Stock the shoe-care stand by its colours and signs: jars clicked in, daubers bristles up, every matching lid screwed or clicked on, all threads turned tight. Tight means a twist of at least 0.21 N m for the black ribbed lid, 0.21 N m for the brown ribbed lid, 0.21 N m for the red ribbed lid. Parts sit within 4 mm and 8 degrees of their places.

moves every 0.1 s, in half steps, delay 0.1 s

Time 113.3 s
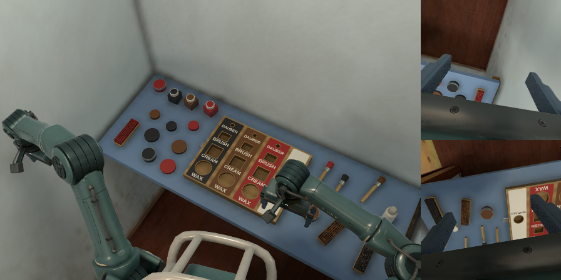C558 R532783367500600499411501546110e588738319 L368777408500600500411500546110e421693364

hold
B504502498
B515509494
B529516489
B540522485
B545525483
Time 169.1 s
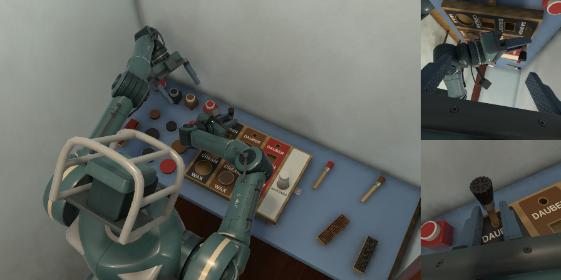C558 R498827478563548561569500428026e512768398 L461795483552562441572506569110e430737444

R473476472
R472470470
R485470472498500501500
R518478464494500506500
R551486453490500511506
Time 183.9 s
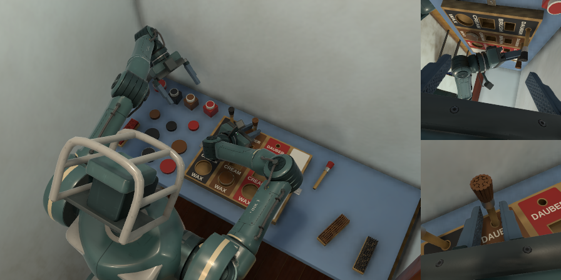C558 R518827466564547560569499428026e531764389 L461795483552562441572506569110e430737444

R471476471
R473470467498500501500
R492472467495500503500
R527480460487498510500e542464465
R558494449478496518506
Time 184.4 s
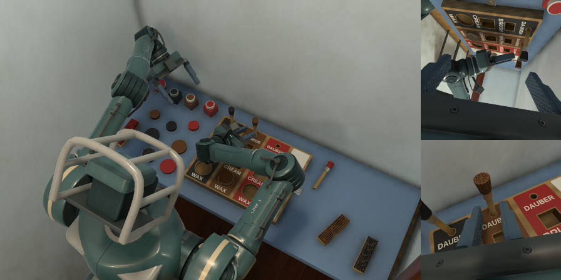C558 R514820458563550559570498428026e536757385 L461795483552562441572506569110e430737444

R577504442474496523500
R583512440472496524500
R587516440471494525500e570484404
R586516441471494525500e558488406
R586516441473494526500e547490408
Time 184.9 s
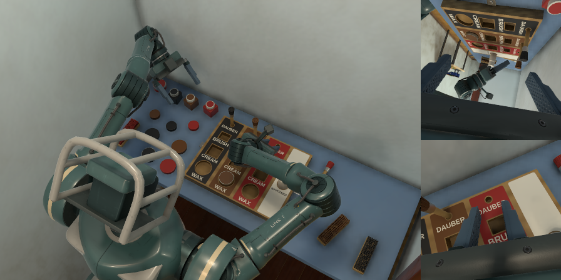C558 R536823442546576546574496432032e556752360 L461795483552562441572506569110e430737444

R586516441473492526500
R586516441471492525500
R589520446471492525500
R591524461475492524500
R587530478477494521500
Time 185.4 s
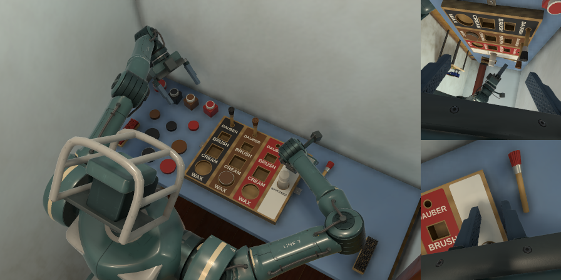C558 R560827427522594526579498438032e563754342 L461795483552562441572506569110e430737444

R567528499485496514500
R538522517492498507500
R518512515
hold
hold
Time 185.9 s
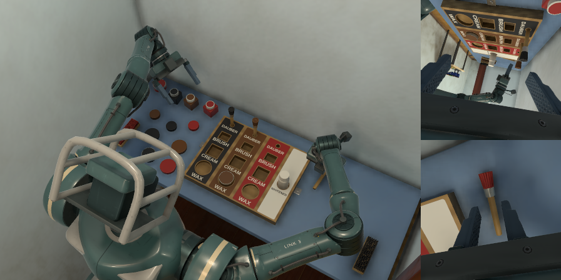C558 R572833427512598517580500440032e562758346 L461795483552562441572506569110e430737444

hold
R500512500
R500524500
R500534500
R500536500
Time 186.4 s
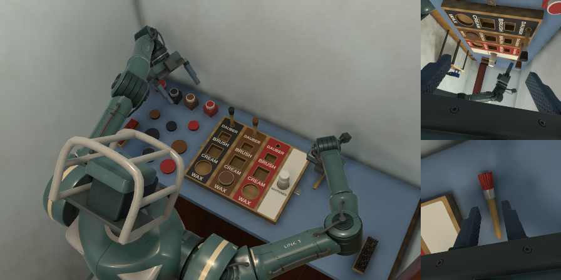C558 R572836427513598517580500440032e562760347 L461795483552562441572506569110e430737444

R499532498
R500522500
R500512500
hold
hold
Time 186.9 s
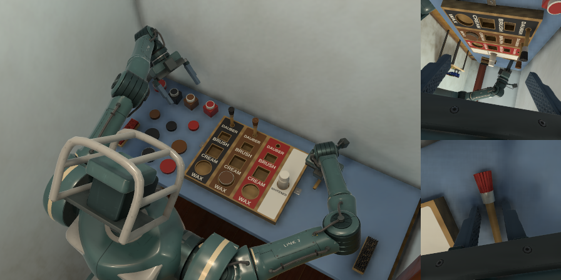C558 R572843427513598517580500440032e562762348 L461795483552562441572506569110e430737444

R502498499500500500468
hold
R500500500
hold
hold
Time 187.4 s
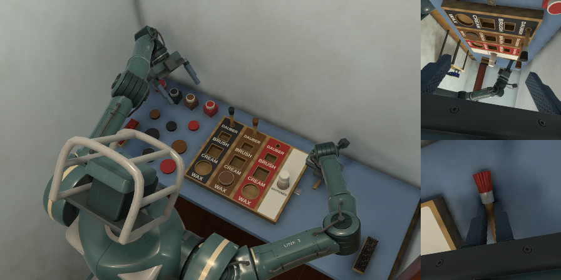C558 R573842427513598517580500440010e562762347 L461795483552562441572506569110e430737444

hold
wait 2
R496494493500504500500e501488497
R489488481500510500500
R476490461500518500500
R467502445500524500500
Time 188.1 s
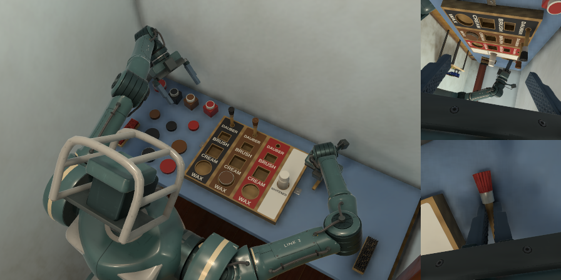C558 R571841424514598516577500436010e563759344 L461795483552562441572506569110e430737444

R470508450500522500500
R478508464500516500500
R489506481
R497504495500504500516
hold
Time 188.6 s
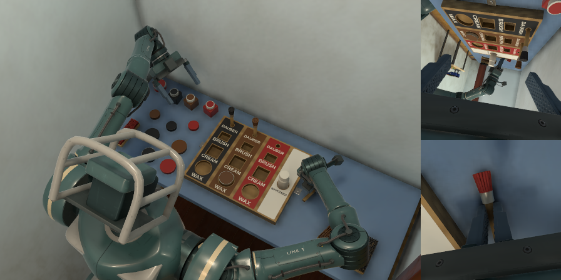C558 R565842414517598514567500426010e564759338 L461795483552562441572506569110e430737444

hold
hold
hold
hold
R502500499496500505500
R502500499492500510500
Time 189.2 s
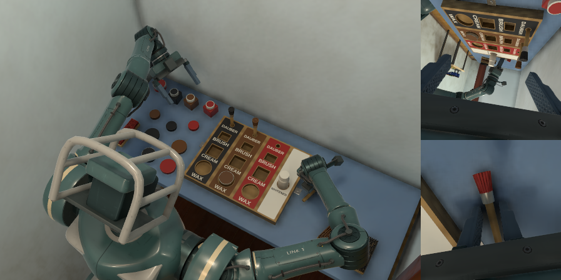C558 R565843414516598514566500425026e564759338 L461795483552562441572506569110e430737444

R500500500488498512500
R497500499486498516500
R497500499486500516500
R500500500486500516500
R500500500486500516500
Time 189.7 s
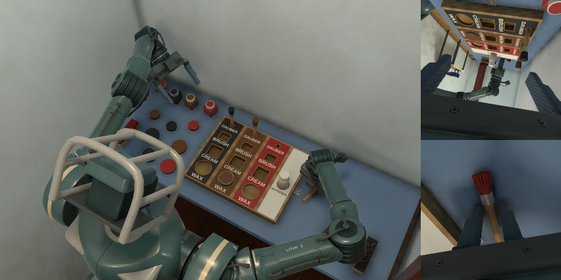C558 R565843414503600502567499425026e563761344 L461795483552562441572506569110e430737444

R499500498486500516500
R499500498486500516500
R500500500484500517500
R498498501486500516500
R500498500486500516500
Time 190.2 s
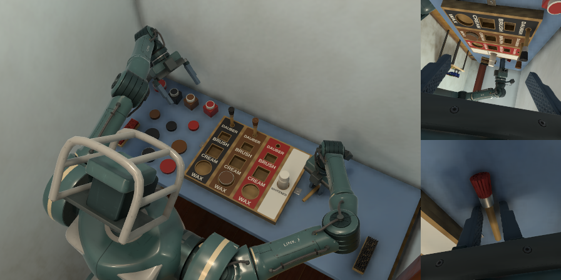C558 R565842414488599488567499426026e561763351 L461795483552562441572506569110e430737444

R501500497486500516500
R500500500486500516500
R500498500486500516500
R500498500486500516500
R499500498488500512500
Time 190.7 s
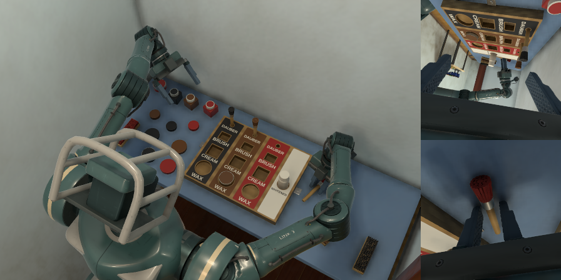C558 R565842414473593475567500426026e557768361 L461795483552562441572506569110e430737444

R500498500492500507500
R502498499495500503500
R500500500498500501500
hold
R500500500500500500474
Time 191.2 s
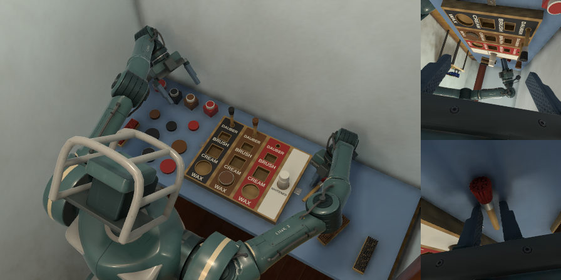C558 R565842414468590470567499426026e555770364 L461795483552562441572506569110e430737444

hold
hold
hold
hold
hold
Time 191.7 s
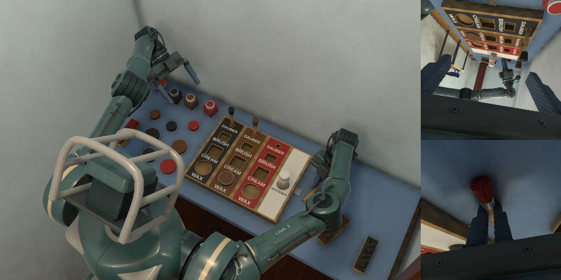C558 R565842414468590470567499426010e555770364 L461795483552562441572506569110e430737444

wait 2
R500476500
R500450500
R498422501502500499500
R496406505504500495500
R490400511506502487500e507432477
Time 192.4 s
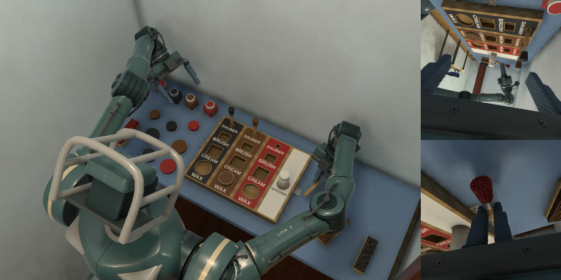C558 R564826415470591472567499426010e557761360 L461795483552562441572506569110e430737444

R482406516509502480500
R477426521514502473500
R475450524516504469500
R474466527516504469500
R473474528519504470500
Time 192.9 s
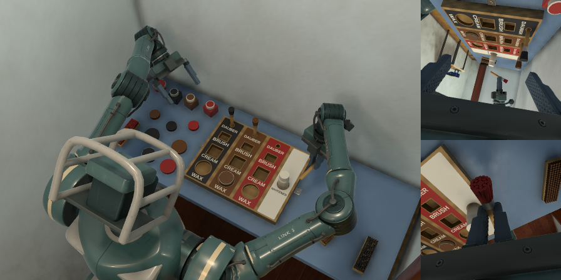C558 R558808420494599485563492423010e557746354 L461795483552562441572506569110e430737444

R474478527519504470500
R474478527519504470500
R474476527519504470500
R474474527521504469500
R473474526520504471500
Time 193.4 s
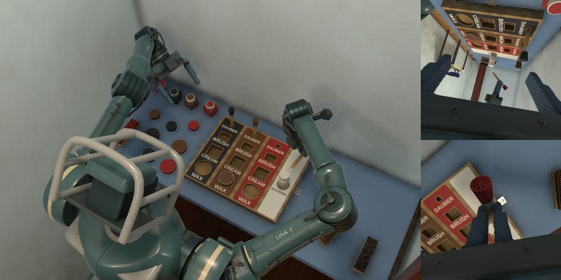C558 R551801428524597503557489419010e555738353 L461795483552562441572506569110e430737444

R473476526520502471500
R474474527522502470500
R474474527522504470500
R472472527522504470500
R472472527522502470500e469472526
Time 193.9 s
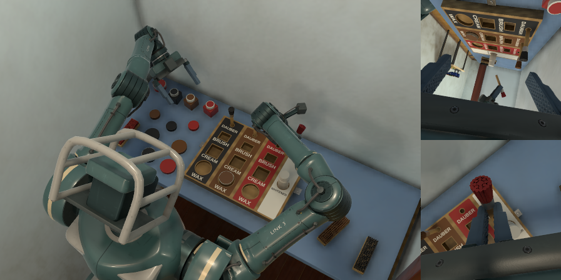C558 R544794435550584521552490415010e549731358 L461795483552562441572506569110e430737444

R473472526523502472500e466472528
R473472526523502472500
R472476527523502472500
R473486528523502472500
R479512531522502475500
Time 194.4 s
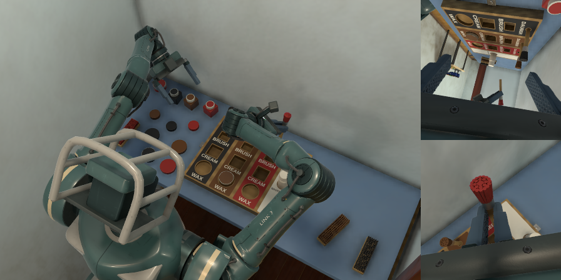C558 R536788443571561536548496413010e540726367 L461795483552562441572506569110e430737444

R486540534517500478500
R497570534512500486500
R505592532509500492500e482556551
R511600526e485560544
R511596522
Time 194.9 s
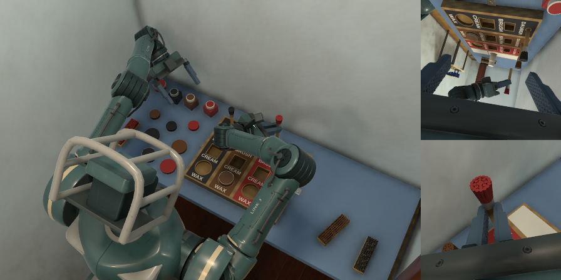C558 R536807451578547542548499412010e533738381 L461795483552562441572506569110e430737444

R509576515
R507552512
R503524505
hold
R500500500
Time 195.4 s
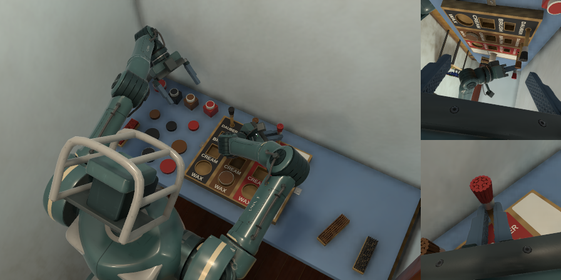C558 R537819454577547542548499412010e532747385 L461795483552562441572506569110e430737444

hold
R500502500
R500510500497500499500
R500520500
R500524500
R500524500
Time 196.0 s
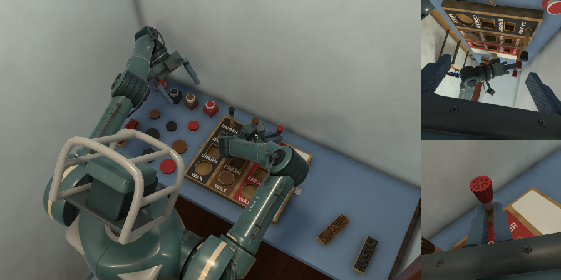C558 R537823454577548541548498412010e532749386 L461795483552562441572506569110e430737444

R500520500
R500514500
R500508500e504512500
hold
hold
